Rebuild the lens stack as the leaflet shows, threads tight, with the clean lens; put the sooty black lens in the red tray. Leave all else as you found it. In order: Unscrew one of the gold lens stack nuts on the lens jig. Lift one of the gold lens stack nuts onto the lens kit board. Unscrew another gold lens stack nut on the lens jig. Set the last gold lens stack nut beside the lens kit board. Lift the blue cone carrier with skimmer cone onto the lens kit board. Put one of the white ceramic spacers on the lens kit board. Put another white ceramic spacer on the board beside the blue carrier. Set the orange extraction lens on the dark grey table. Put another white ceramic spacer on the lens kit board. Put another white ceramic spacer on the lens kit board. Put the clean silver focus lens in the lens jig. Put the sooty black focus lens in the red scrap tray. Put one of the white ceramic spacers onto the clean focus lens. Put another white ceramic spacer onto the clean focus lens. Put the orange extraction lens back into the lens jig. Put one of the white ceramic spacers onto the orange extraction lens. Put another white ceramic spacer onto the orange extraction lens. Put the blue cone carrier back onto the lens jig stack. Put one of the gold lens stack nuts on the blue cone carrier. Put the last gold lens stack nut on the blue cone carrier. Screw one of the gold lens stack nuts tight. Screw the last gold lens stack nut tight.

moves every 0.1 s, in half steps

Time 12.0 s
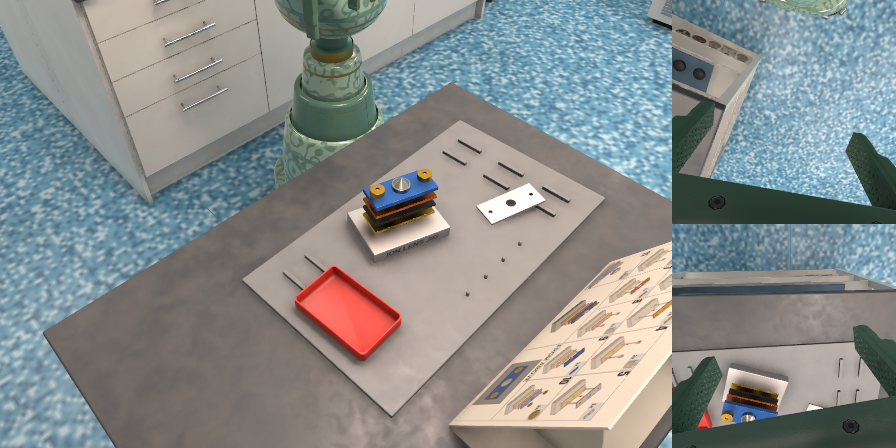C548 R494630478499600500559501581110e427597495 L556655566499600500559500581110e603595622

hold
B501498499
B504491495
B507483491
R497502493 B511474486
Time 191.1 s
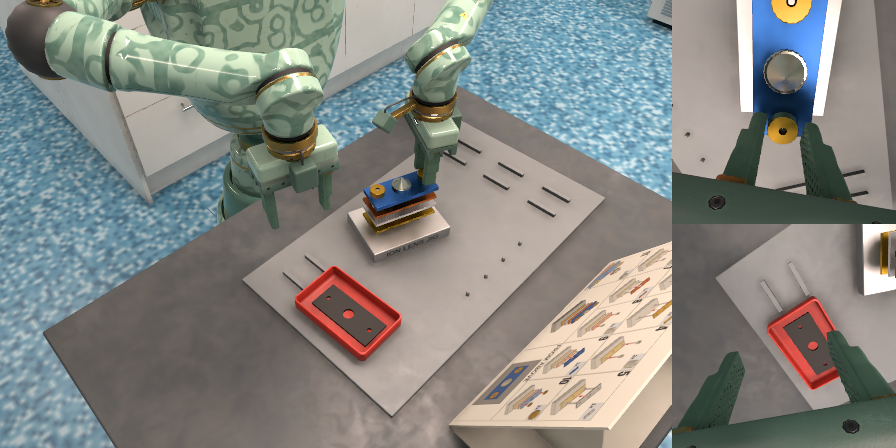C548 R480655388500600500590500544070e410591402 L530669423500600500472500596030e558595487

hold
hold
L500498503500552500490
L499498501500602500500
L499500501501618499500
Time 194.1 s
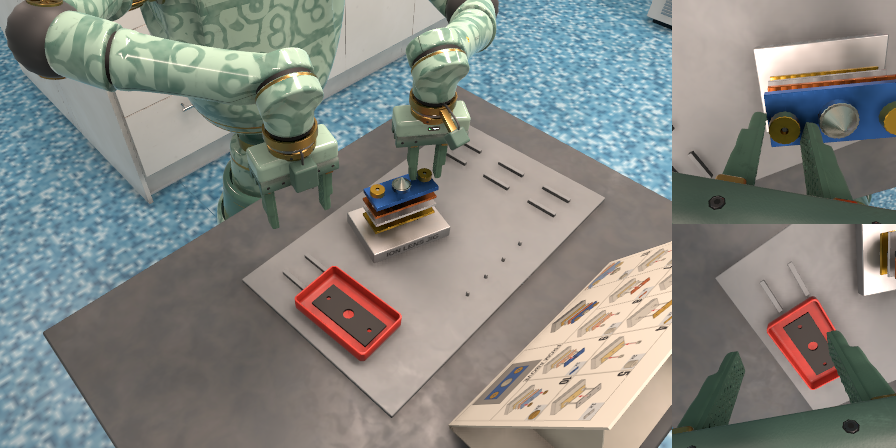C548 R481655388500600500590500544070e410591402 L530669423500600500402500480030e556629489

L499498501497380500500
L501498501497380500500e510478501
L500498500500380500500
L500498500500382500500
L499498501499380501500
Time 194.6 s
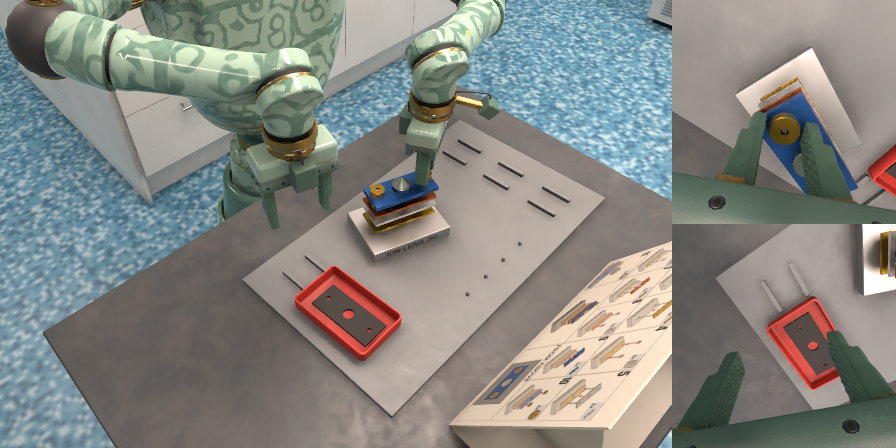C548 R480655388500600500590500544070e410591402 L530669423500600500476500403030e558622489

L499498501499382501500
L500498503500382500500
L500498500500382500500
L500498500500380500500
L499498501499380501500
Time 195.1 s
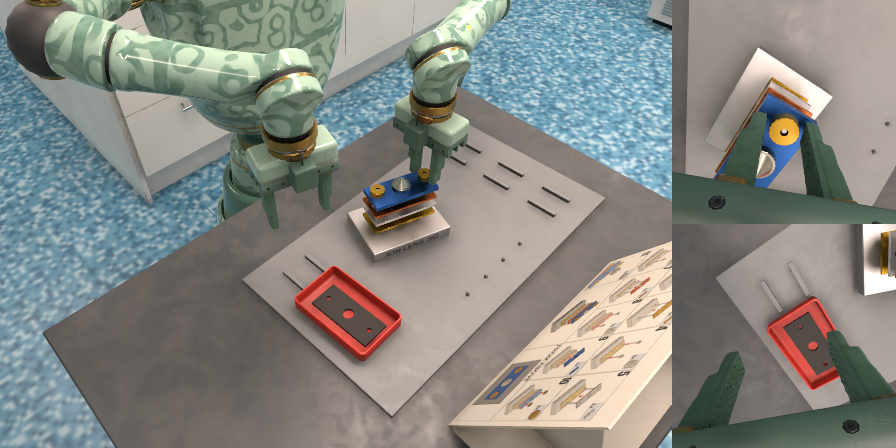C548 R480655388500600500590500544070e410591402 L530669423500600501577500437030e560614489

L499498501497382500500
L499498501500382500500
L499498501500382500500
L500498500500382500500
L499498501499380501500
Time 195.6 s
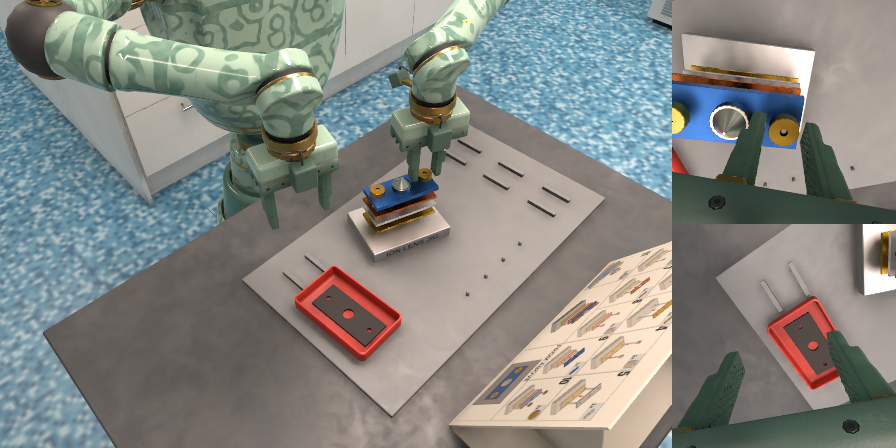C548 R480655388500600500590500544070e410591402 L530669423500600501591500542030e560605488

L499498501497380500500e500478500
L500500503499382499500
L500500500500380500500
L500496500499382501500
L499498501499390501500
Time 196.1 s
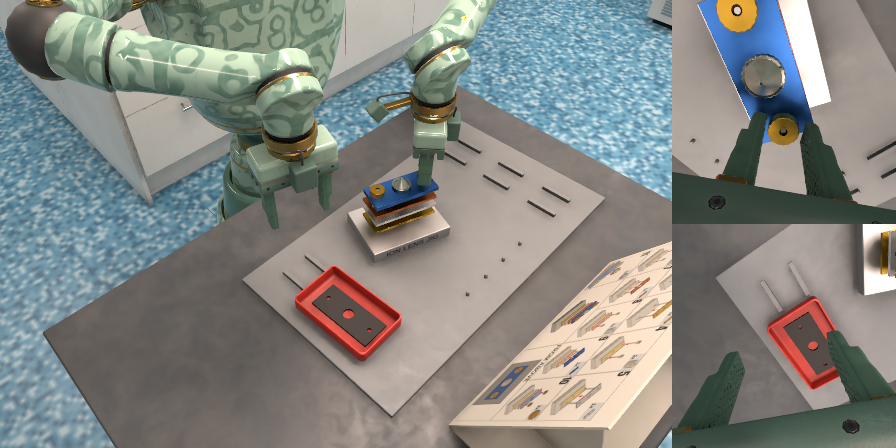C548 R480655388500600500590500544070e410591402 L530669423500600500501500600030e559598488

L499498501500430500500
hold
hold
hold
L500500503500550500482
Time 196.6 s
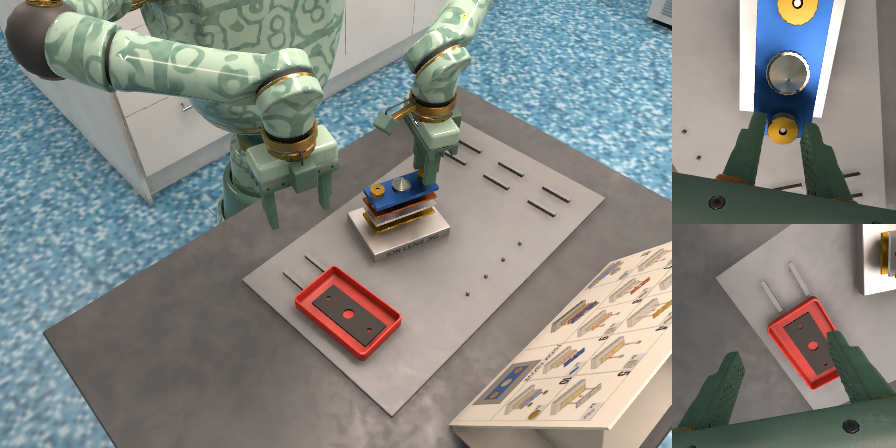C548 R480655388500600500590500544070e410591402 L530669423500600501471499596030e558596487

L500500503500600500500
L500500503500618500500
L500500503500620500500
L500500503501620501500
L500500503503622500500
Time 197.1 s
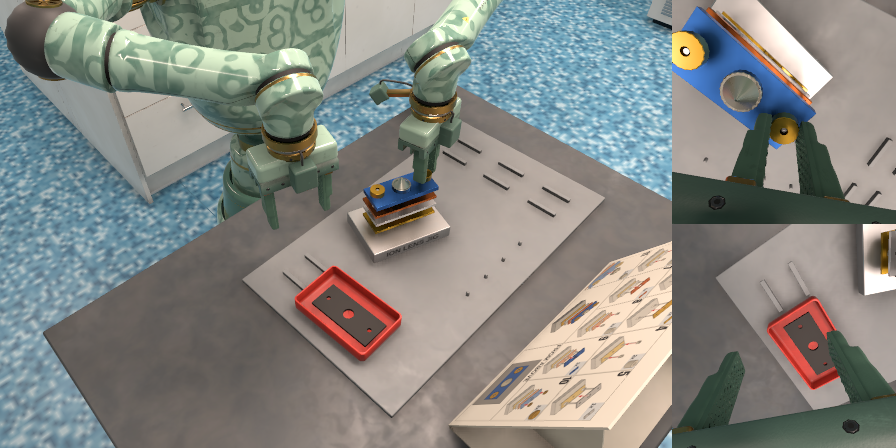C548 R480655388500600500590500544070e410591402 L530669423500600500567500574022e560604488

L500500503501620499500
L500500503501618499500
L500500503501618499500
L500500503501620499500
L500500503501620499500
